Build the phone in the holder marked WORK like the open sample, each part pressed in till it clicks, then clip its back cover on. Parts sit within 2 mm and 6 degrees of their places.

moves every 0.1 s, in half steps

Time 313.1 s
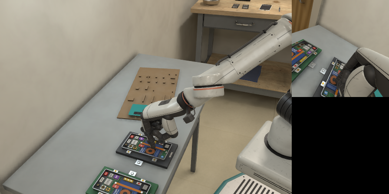C534 R501663417487599490409493542000t530563614i524568677m509562605r486557594l468555585e633566445

R514496523492498483500
R508496514
hold
hold
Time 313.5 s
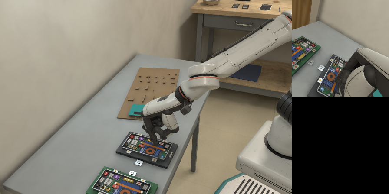C534 R503663419493599487409499541000t530563614i524568677m509562605r486557594l468555585e633566445

R503500500
R503502500499500499500
R503506500
R501512501
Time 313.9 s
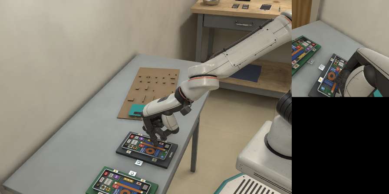C534 R503664419494599486409500541000t530563614i524568677m509562605r486557594l468555585e633566445

R501520501
R501528501
R504538501i500499500
R507550499
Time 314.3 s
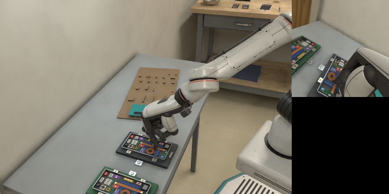C534 R502665420492599486409498541000t530563614i525564675m509562605r486557594l468555585e632566445

R508552497i499504501
R511546497i499505502
R508520497i499508503
R508494497i498509503
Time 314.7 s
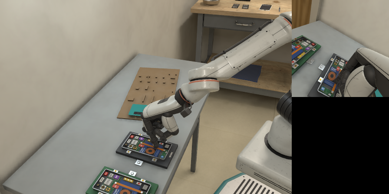C534 R502665419493599486409499541000t530562614i525566676m509562605r486557594l468555585e632566445

R507488499i499506502
R499486501i499504501
R480490506504500507500i500499500
R462494507506502514500i500498499
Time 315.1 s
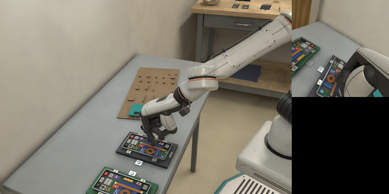C534 R501663420492599488409498541000t530563614i524570678m509562605r486557594l468555585e632566445

R453498507508502517500
R455500509508502517500
R472504506i500498500
R493510504i500499500
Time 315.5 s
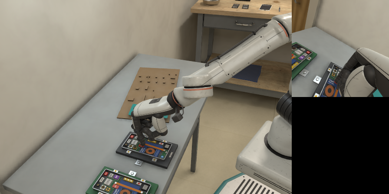C534 R491664421482598492410487542000t530563614i524568677m509562605r486557594l468555585e627566443

R501516501
R503524500
R503534500
R503544500i500502501
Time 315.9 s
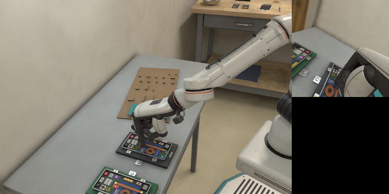C534 R491665421480598492411485542000t530563614i525565676m509562605r486557594l468555585e626566443

R504546499
R506540497i499505502
R506518497
R504496499i499506502
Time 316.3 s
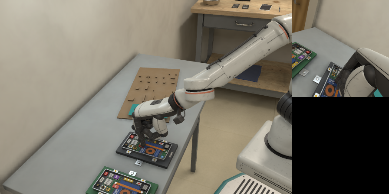C534 R492665421481598493410485542000t530563614i524568677m509562605r486557594l468555585e626566443

R503490500
R500488503
R500488520i500498500
R500494537499500501500
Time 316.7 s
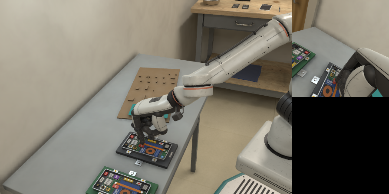C534 R491663424482598493410486542000t530563614i524569677m509562605r486557594l468555585e627566443

R500496542i500498499
R500498540i500498500
R501504524i500499500
R503510508
